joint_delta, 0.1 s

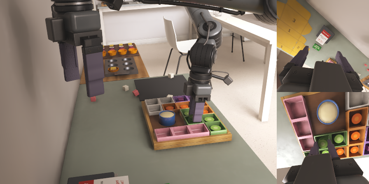R joints -22 13 -73 76 38 -50 57, 11 -32 54, 10 -2 -99, -26 -97 -1, 32. L joints -1 13 -24 114 25 -108 13, 394 187 337, 5 4 -100, 22 -98 -3, 94. Torso joints 752. Base. Camera 462 658 517, -32 -86 -41, -93 37 -7

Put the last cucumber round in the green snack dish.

R501498503495496503502507 B500500500
